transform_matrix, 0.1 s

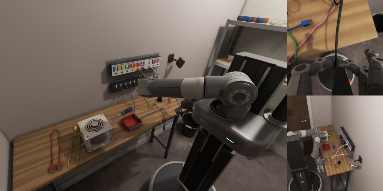R -129 -324 850, -1 -30 -95, -95 31 -8, 5, tips 0 -16 156, 30 98 175, 0 13 159, -30 101 174. Base. Camera 655 163 1562, -52 -66 -55, -81 58 7
matrix: -0.316 -0.949 -0.015 -0.129 -0.903 0.305 -0.304 -0.324 0.293 -0.083 -0.953 0.850; gripper: 0.005; thumb: 0.000 -0.016 0.156; index: 0.030 0.098 0.175; middle: 0.000 0.013 0.159; ring: -0.030 0.101 0.174
base: 0.000 0.000 0.000

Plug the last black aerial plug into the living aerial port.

matrix: -0.493 -0.868 0.049 -0.149 -0.841 0.462 -0.280 -0.329 0.221 -0.179 -0.959 0.882; gripper: 0.000; thumb: 0.000 0.001 0.146; index: 0.030 0.097 0.176; middle: 0.000 -0.017 0.138; ring: -0.030 0.098 0.175
